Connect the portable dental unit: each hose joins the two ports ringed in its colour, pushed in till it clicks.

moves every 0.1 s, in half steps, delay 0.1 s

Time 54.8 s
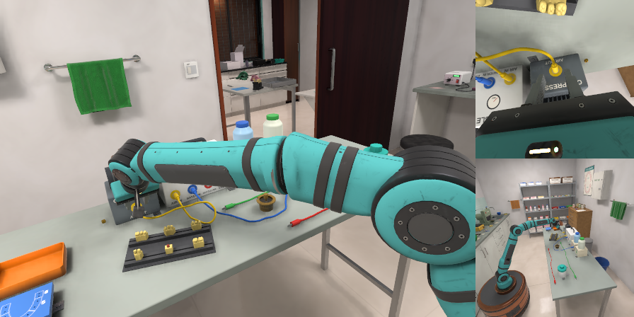C523 R423604424466579552416500446038

R586464402497456498500
R589474408497454497500
R593482420497454497500
R595486435497454500500
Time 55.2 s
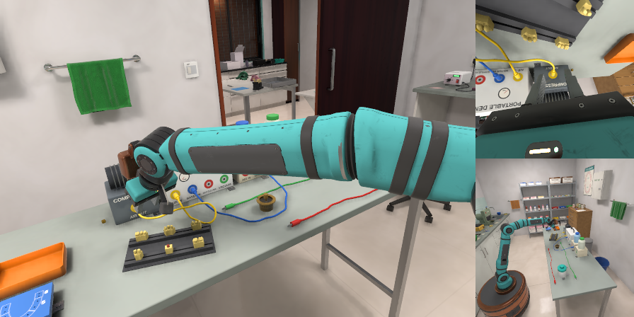C523 R438597407456580541433501426038

R599492458498454501500
R600496480499454503500
R600500509501452502500
R599504534502452504500
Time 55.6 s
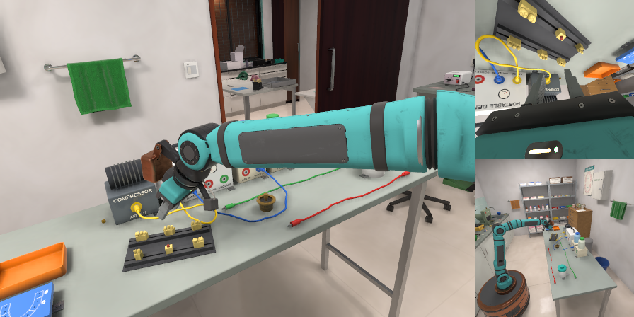C523 R457595398445580524460500408038

R597508561501452504500
R593510578500454506500
R585512591500454508500
R578514597501454508500
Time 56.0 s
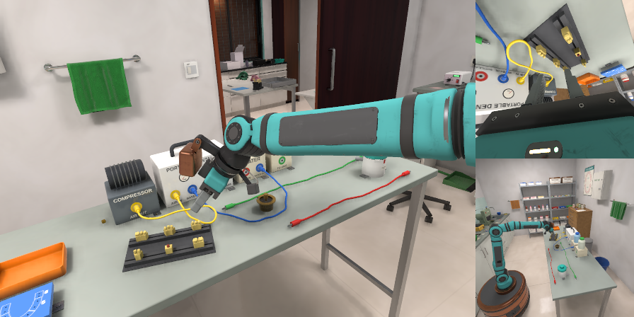C523 R472597407438578510485500401038

R568516599501454508500
R563516597500454508500
R556520596500454508500
R552522592499454508500
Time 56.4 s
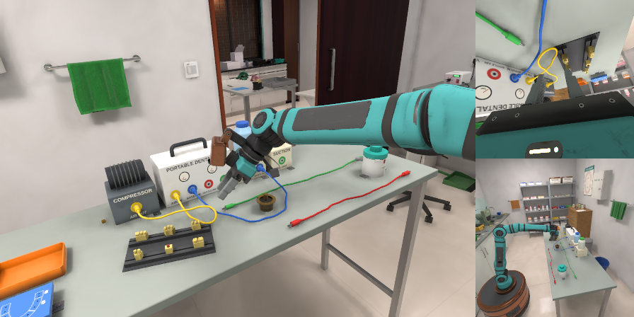C523 R486601427434574489517500401038

R546526581498458508500
R538528569498464506500
R528530553499472504500
R519530536499480502500
